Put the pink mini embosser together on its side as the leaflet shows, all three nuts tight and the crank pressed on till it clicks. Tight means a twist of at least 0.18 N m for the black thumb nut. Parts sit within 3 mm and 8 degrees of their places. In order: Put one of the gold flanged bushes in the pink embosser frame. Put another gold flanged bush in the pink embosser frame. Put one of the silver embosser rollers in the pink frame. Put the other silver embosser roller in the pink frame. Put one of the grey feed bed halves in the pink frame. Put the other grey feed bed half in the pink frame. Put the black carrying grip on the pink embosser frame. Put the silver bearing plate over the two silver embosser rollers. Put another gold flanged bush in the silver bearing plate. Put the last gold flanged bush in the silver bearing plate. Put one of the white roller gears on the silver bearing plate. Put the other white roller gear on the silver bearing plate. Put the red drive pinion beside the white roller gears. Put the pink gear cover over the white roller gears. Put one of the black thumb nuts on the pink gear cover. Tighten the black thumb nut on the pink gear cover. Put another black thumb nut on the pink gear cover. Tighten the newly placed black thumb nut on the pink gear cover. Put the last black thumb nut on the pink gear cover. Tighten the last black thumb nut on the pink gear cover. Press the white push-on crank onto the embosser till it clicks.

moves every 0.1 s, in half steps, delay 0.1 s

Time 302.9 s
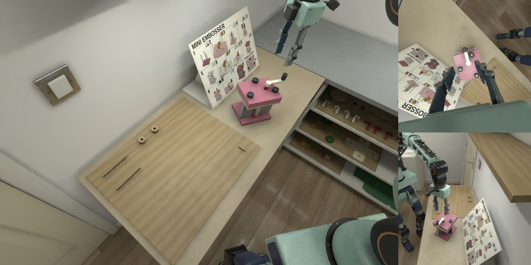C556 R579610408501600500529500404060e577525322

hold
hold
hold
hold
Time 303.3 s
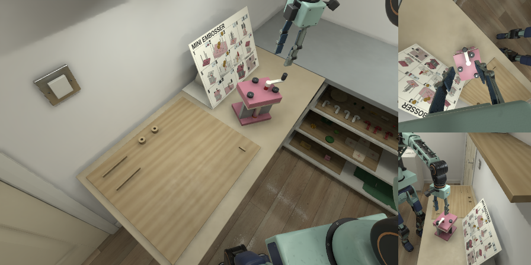C556 R579611408501600500529500404060e577525322

done
